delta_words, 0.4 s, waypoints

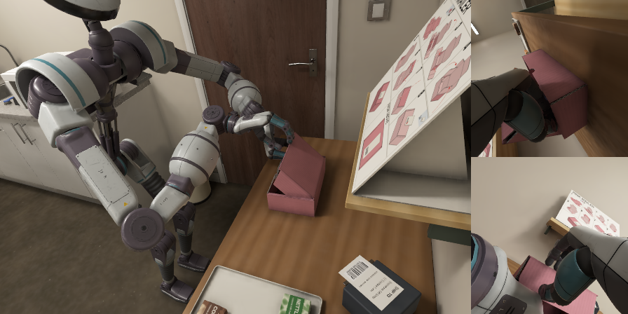R 74 565 853, 64 72 -27, 66 -69 -29, 41, tips 22 27 153, 30 88 154, 5 88 154. L 129 652 882, 90 29 -34, 40 -17 90, 0, tips 21 -41 153, 29 -59 153, 6 -57 153. Base. Camera 1576, -9 58 81, 99 16 0

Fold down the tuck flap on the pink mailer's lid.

R right 1 down 2 tipaway 0 close 1t500501500i500500500m501500500 L left 1 down 8 tipleft 2t499501500i500499500m500499500 B500500500
